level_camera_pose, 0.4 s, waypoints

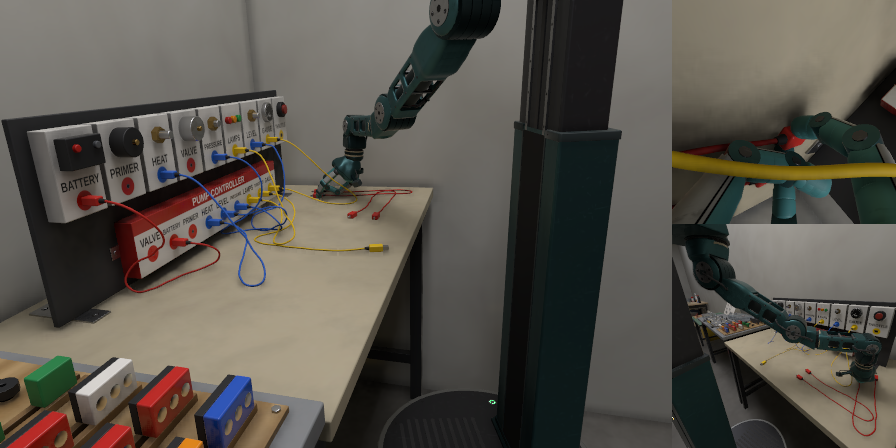R -62 364 1470, -71 71 6, -70 -71 6, 23, tips 0 27 114, 14 8 151, -14 8 151. Base. Camera 372, -1 30 95, 100 5 0
R485591618429571506430429506023t500500500i500500500m500500500 B500500500

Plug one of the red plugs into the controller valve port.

R485584618429571506430429506008t500500499i481489488m519489487
